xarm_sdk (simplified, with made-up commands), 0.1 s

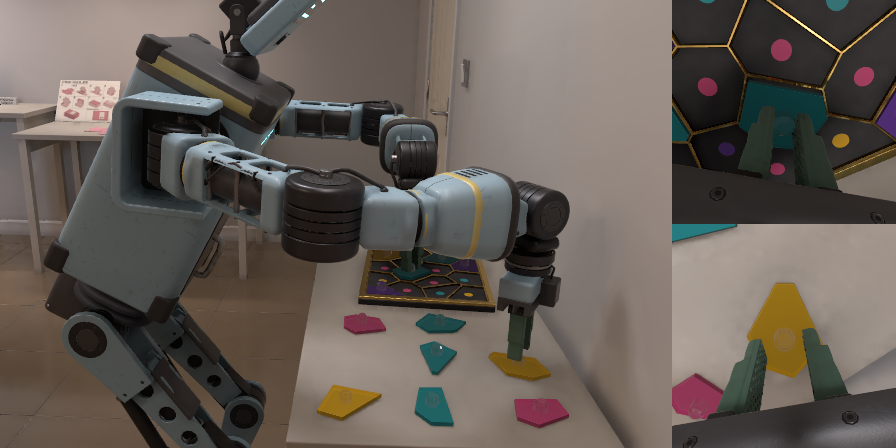R 587 -373 35, 1 1 -100, 49 87 1, 31. L 455 -49 40, 1 0 -100, -75 -66 0, 17. Base. Camera 334 -1221 472, -2 96 -29, 100 3 2
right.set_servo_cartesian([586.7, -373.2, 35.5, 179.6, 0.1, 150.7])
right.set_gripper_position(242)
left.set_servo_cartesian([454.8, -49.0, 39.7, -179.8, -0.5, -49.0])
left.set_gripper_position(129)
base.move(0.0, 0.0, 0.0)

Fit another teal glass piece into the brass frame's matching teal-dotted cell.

right.set_servo_cartesian([586.7, -373.2, 24.5, 179.5, 0.2, 150.7])
left.set_servo_cartesian([454.8, -49.0, 33.7, -179.7, -0.5, -49.0])
left.set_gripper_position(0)
base.move(0.1, 0.0, 0.0)
